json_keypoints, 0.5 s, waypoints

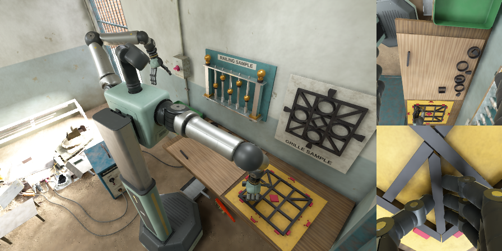R 225 -569 22, 0 0 -100, -85 -53 0, 7, tips 0 -14 144, 23 11 146, 0 11 146, -23 11 146. L 444 244 488, 5 -17 -98, 98 -17 8, 126, tips 0 76 145, 23 -74 147, 0 -74 147, -23 -74 147. Base. Camera -403 -732 1058, 57 53 -63, 61 -78 -10
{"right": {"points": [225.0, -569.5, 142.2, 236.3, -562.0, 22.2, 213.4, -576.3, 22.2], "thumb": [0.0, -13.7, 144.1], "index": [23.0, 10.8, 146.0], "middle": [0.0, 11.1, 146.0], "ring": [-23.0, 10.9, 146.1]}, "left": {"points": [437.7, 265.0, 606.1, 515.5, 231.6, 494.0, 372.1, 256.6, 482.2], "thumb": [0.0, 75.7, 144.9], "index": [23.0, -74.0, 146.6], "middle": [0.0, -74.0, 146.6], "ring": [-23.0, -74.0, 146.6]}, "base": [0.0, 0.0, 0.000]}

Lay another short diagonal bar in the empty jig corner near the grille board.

{"right": {"points": [224.1, -568.2, 146.1, 236.4, -562.2, 26.1, 213.4, -576.7, 26.1], "thumb": [0.0, -14.7, 144.1], "index": [23.0, 11.9, 146.0], "middle": [0.0, 12.1, 146.0], "ring": [-23.0, 12.1, 146.2]}, "left": {"points": [437.7, 265.3, 606.1, 515.5, 231.9, 494.0, 372.0, 256.9, 482.2]}, "base": [0.0, 0.2, 0.000]}
